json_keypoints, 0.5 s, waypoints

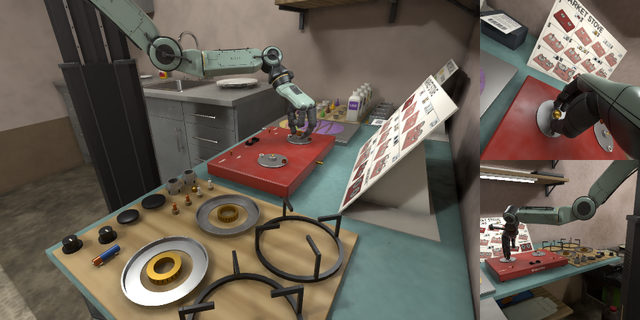R 257 661 85, 0 -1 -100, 89 45 0, 28, tips 19 32 149, 30 79 150, 8 80 150, -13 48 80. Base. Camera 1005 258 373, -88 21 -43, 26 97 -4
{"arm": {"points": [256.5, 662.0, 205.1, 235.2, 650.5, 85.2, 278.4, 672.1, 85.1], "thumb": [19.2, 32.3, 148.7], "index": [30.2, 79.2, 150.3], "middle": [8.3, 80.1, 150.3], "ring": [-13.3, 48.2, 79.5]}, "base": [0.0, 0.0, 0.000]}

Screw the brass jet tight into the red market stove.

{"arm": {"points": [257.4, 661.3, 204.5, 244.3, 641.0, 84.5, 270.3, 682.0, 84.6], "thumb": [19.2, 32.6, 149.2], "index": [30.2, 78.5, 149.3], "middle": [8.3, 80.2, 150.3], "ring": [-13.2, 48.2, 79.6]}}
